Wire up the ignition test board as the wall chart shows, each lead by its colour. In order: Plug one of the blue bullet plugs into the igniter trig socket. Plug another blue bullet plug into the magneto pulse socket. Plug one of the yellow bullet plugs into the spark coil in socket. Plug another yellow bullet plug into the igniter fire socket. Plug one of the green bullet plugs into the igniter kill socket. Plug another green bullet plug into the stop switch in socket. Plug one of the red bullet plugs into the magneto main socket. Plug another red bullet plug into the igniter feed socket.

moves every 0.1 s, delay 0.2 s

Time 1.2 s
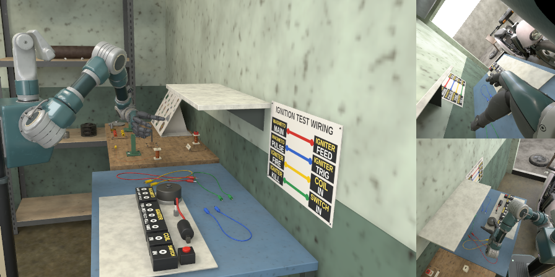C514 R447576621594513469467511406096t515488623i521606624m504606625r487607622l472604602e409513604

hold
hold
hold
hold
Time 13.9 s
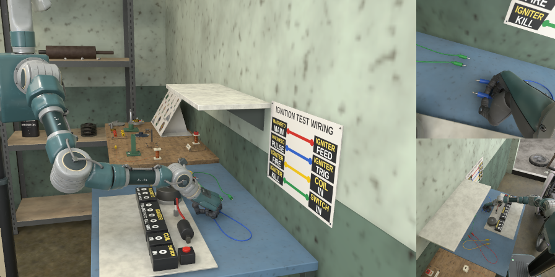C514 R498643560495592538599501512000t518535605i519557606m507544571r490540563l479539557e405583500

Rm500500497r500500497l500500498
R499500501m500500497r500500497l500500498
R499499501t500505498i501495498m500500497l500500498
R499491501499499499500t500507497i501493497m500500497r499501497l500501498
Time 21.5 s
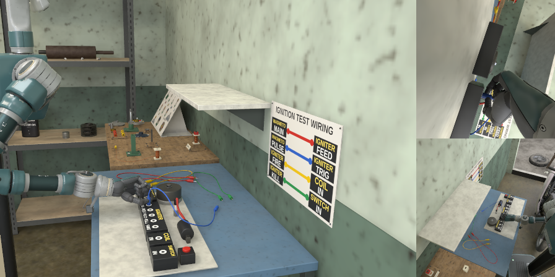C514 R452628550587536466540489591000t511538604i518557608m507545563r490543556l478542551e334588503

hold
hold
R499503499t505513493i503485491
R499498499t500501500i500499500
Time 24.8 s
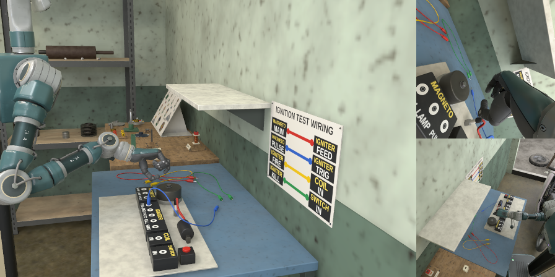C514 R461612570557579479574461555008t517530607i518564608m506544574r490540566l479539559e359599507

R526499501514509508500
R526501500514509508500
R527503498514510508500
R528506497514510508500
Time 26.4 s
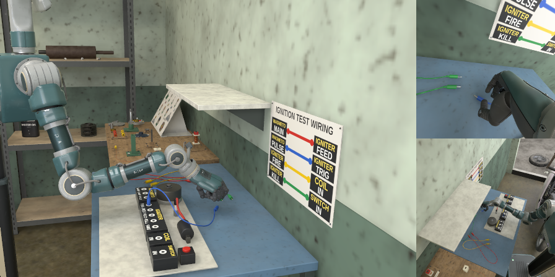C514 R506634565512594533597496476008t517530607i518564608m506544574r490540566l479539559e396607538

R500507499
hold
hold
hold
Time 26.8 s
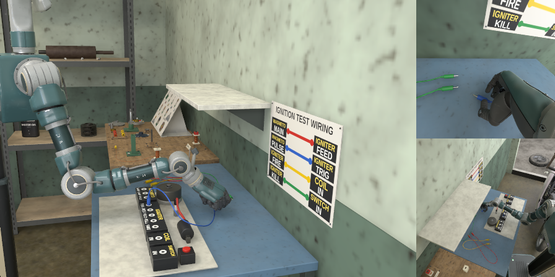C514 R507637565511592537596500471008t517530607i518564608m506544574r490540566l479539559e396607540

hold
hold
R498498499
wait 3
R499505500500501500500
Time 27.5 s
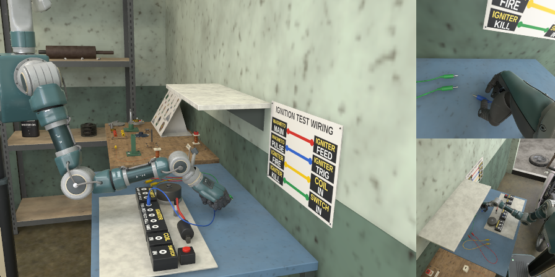C514 R506637565511592537596500471008t517530607i518564608m506544574r490540566l479539559e396607540

R498511499
R498512499
R498509499
R498505500
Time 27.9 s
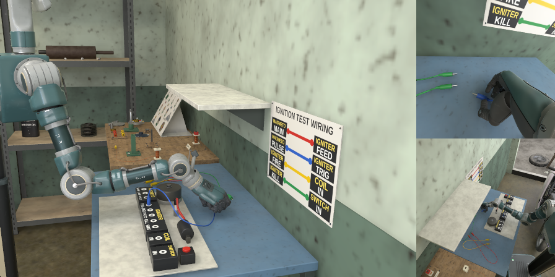C514 R506641564511592537596500471008t517530607i518564608m506544574r490540566l479539559e396607540

R499503500
hold
hold
Rt500503500i500497500
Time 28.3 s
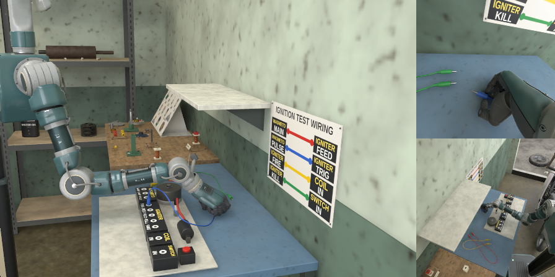C514 R506642564511592537596500471008t517530607i518563608m506544574r490540566l479539559e395607540

Rt500505500i501495500
Ri501494500
R498501501i501495500
Rt500498500i500499500
Rt500501498i500496497m500500499
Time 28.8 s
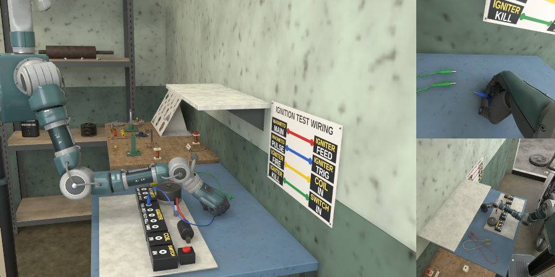C514 R506642564512592537596500470002t518534607i519559609m506544574r490540566l479539559e395607540

Rt501506496i501492495m500500497r500500497l500500498
Rt501510494i502490494
Rm500500497r500500497l501500497
Rt500507498i501493498m500500497r500500497
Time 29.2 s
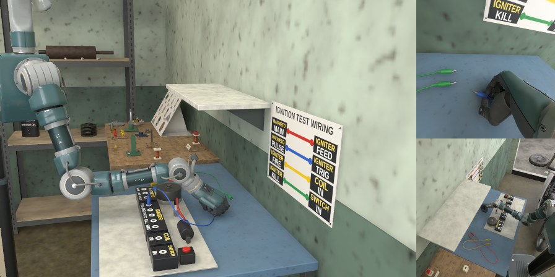C514 R506643564511592537596500471001t518534605i519557607m506544572r490540564l479539558e395607540

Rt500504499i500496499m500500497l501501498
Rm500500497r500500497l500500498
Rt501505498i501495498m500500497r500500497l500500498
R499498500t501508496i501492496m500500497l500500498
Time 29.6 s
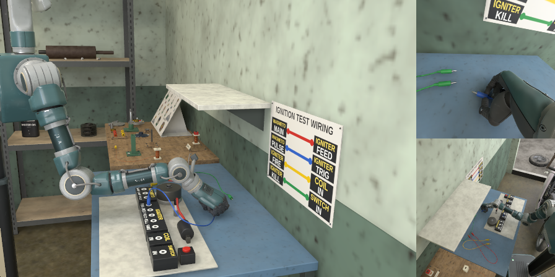C514 R506643564512592537596500471001t518535606i519557607m506544568r491540561l479540555e395607540

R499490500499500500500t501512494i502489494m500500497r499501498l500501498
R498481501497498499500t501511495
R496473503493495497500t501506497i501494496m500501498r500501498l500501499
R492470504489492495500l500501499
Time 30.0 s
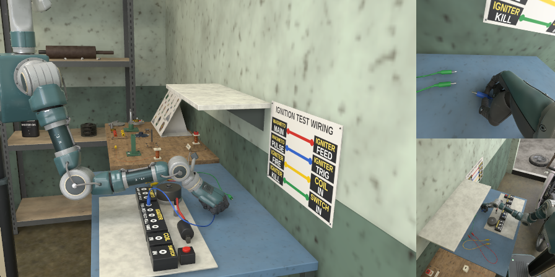C514 R506640564511593536596500471000t518535606i521556608m506544564r490540558l479540553e395607540

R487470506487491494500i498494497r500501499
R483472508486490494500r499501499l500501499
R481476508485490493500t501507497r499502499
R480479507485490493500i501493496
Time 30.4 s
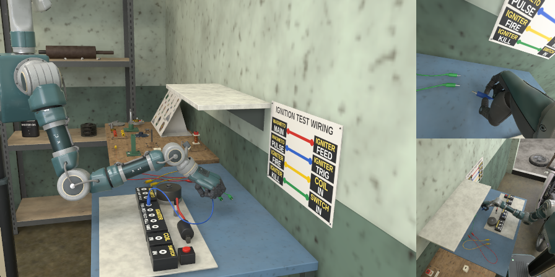C514 R501627566516597520598486485001t518535606i519556608m506545563r490541556l478541551e393607535

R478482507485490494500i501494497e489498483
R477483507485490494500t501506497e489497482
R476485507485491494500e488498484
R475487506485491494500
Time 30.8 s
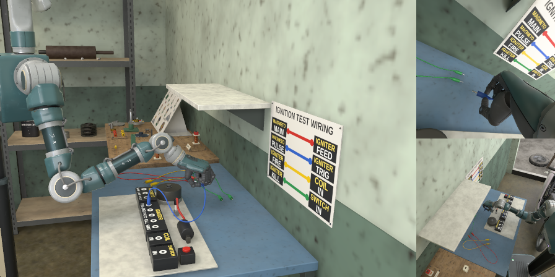C514 R493619568525597501597474504001t518535606i519556608m506545563r490543556l478542551e388607528

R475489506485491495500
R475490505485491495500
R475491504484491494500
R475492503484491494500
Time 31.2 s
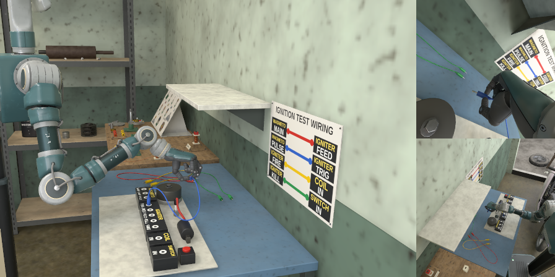C514 R483614569535592484592469523001t518535606i519556608m506545563r490543556l478542551e383606522

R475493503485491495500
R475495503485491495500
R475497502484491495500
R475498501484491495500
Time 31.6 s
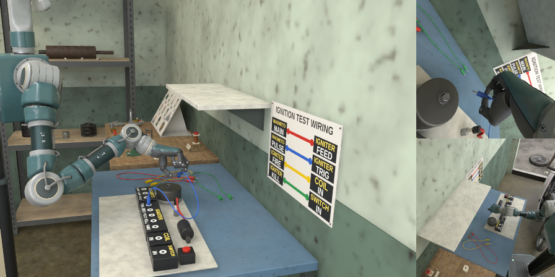C514 R473611569547583470584468543001t518535606i519556608m506545563r490543556l478542551e377603515

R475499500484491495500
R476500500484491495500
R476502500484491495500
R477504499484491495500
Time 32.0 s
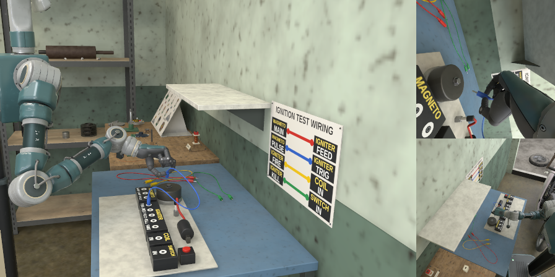C514 R463610568559570459575473561001t518535606i519556608m506545563r490543556l478542551e370600507

R478505499484491495500e488485481
R479507498484491495500
R480509498484491495500
R482511498484492496500
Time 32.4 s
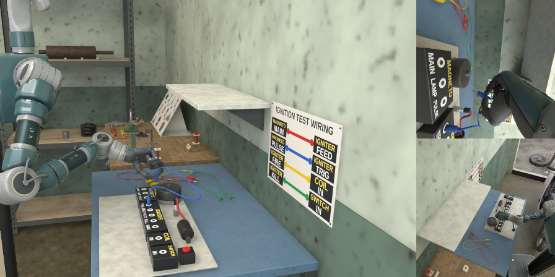C514 R454611567570554453563483576001t518535606i519556608m506545563r490543556l478542551e365594499

R486512499485492496500
R489512499487493496500
R493511499490494497500
R496509500493496498500
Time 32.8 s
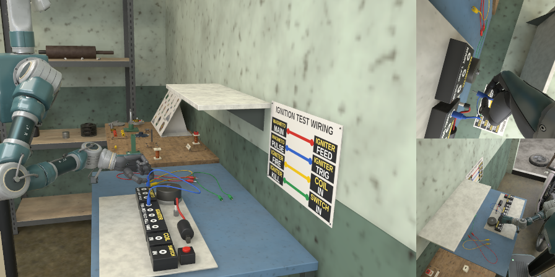C514 R448615566580538452553496585001t518535606i519556608m506545563r490543556l478542551e361590495

R499504501496498499500
hold
R500500501
hold
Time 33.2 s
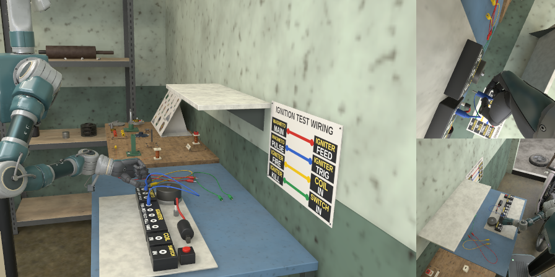C514 R447618565582533453549500587001t518535606i519556608m506545563r490543556l478542551e361589494

hold
hold
R500500501
hold
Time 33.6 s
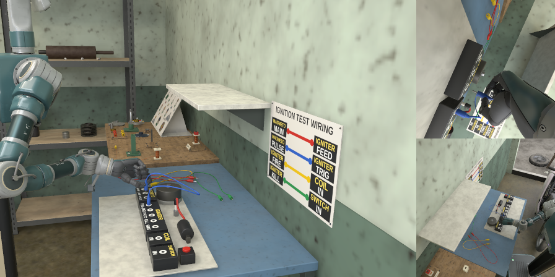C514 R447618565582533453549500587001t518535606i519556608m506545563r490543556l478542551e361589494

hold
R500500501
hold
R500501501
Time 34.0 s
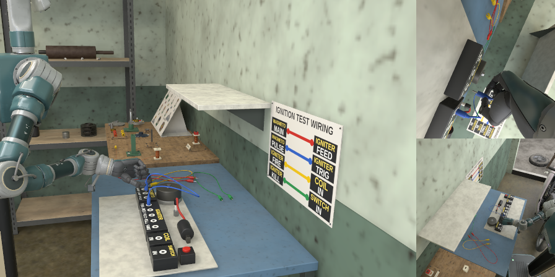C514 R447618565582533453550500587001t518535606i519556608m506545563r490543556l478542551e361589494

R499503502
R499506502500500499500
R499508502
R500508502500500498500
R500506502
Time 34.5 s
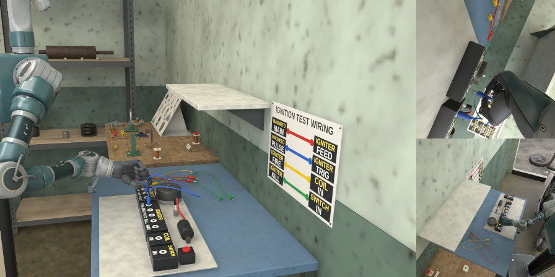C514 R447620566582532453550500587001t518535606i519556608m506545563r490543556l478542551e360590495

R500505501
hold
hold
hold
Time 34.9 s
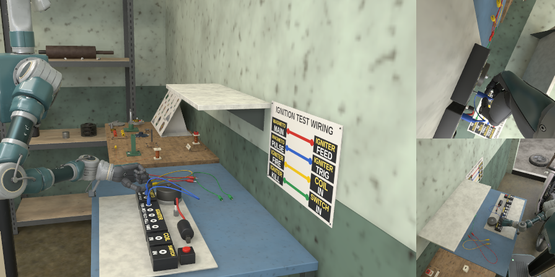C514 R447622566583531453550499587001t518535606i519556608m506545563r490543556l478542551e360590496

hold
Rt502507497i502492495
R499502500t502511495i502489493e504499498
R499504500
R499506500t502514493i503486492
